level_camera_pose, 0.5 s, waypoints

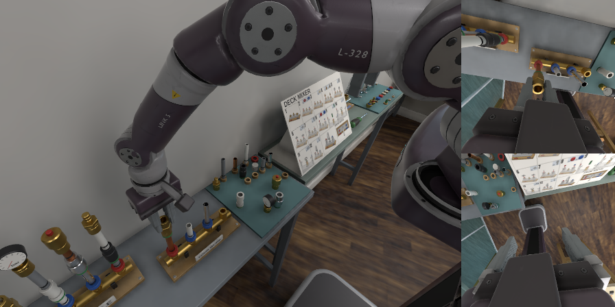R 372 294 637, 0 100 0, 72 0 69, 94. L -148 476 316, 0 100 0, 73 0 69, 24. Base. Camera 677, 1 65 76, 100 -1 0
R593573409500600500572500569094 L463619329500600500573500569024 B500500500

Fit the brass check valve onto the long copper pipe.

L463622329500600500573500569000
